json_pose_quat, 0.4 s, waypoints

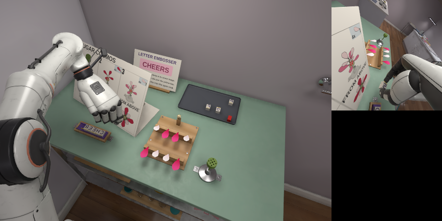R 542 177 1013, -4 2 -100, -37 -93 0, 9, tips 22 45 176, 22 88 178, 10 63 91, -14 60 82, -31 58 74. Base. Camera 194 -188 1634, 58 23 -78, 37 -93 0
{"arm": {"position": [0.542, 0.177, 1.013], "rotation": [0.006, -0.982, 0.187, 0.024], "gripper": 0.009, "thumb": [0.022, 0.045, 0.176], "index": [0.022, 0.088, 0.178], "middle": [0.010, 0.063, 0.091], "ring": [-0.014, 0.060, 0.082], "little": [-0.031, 0.058, 0.074]}, "base": [0.000, 0.000, 0.000]}

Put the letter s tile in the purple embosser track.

{"arm": {"position": [0.519, 0.240, 0.994], "rotation": [0.036, -0.913, 0.400, 0.070], "gripper": 0.000, "thumb": [0.022, 0.050, 0.175], "index": [0.023, 0.083, 0.177], "ring": [-0.015, 0.060, 0.082], "little": [-0.030, 0.058, 0.075]}}
